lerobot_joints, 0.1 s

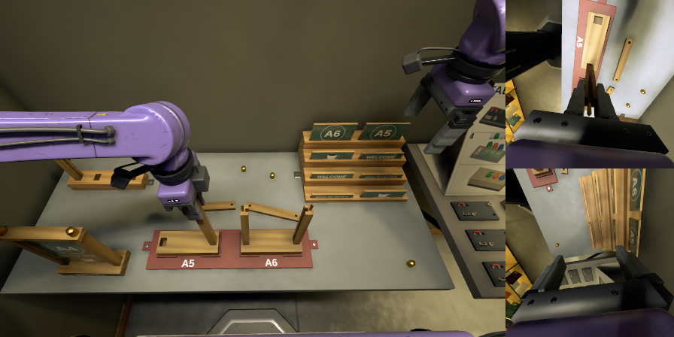R joints 156 58 33 103 86 106 -95, 468 -346 302, 0 0 -100, 100 0 0, 94. L joints 123 47 66 130 -42 -87 10, 351 111 200, -6 -9 -99, 100 -1 -6, 22. Torso joints 730. Head -1 54. Camera 123 -1 656, 58 -1 -81, -2 -100 0
{"right_j1.pos": 156.1, "right_j2.pos": 57.8, "right_j3.pos": 32.7, "right_j4.pos": 103.4, "right_j5.pos": 85.7, "right_j6.pos": 106.2, "right_j7.pos": -95.0, "right_grip.pos": 100, "left_j1.pos": 122.7, "left_j2.pos": 47.4, "left_j3.pos": 66.0, "left_j4.pos": 130.2, "left_j5.pos": -42.1, "left_j6.pos": -87.2, "left_j7.pos": 10.3, "left_grip.pos": 23, "t1.pos": 729.9, "pan.pos": -0.9, "tilt.pos": 54.5}

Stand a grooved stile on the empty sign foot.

{"right_j1.pos": 156.0, "right_j2.pos": 57.7, "right_j3.pos": 32.8, "right_j4.pos": 103.4, "right_j5.pos": 85.7, "right_j6.pos": 106.2, "right_j7.pos": -94.9, "right_grip.pos": 100, "left_j1.pos": 123.4, "left_j2.pos": 45.8, "left_j3.pos": 65.9, "left_j4.pos": 131.0, "left_j5.pos": -43.1, "left_j6.pos": -87.0, "left_j7.pos": 12.4, "left_grip.pos": 0, "t1.pos": 729.9, "pan.pos": -0.9, "tilt.pos": 54.5}
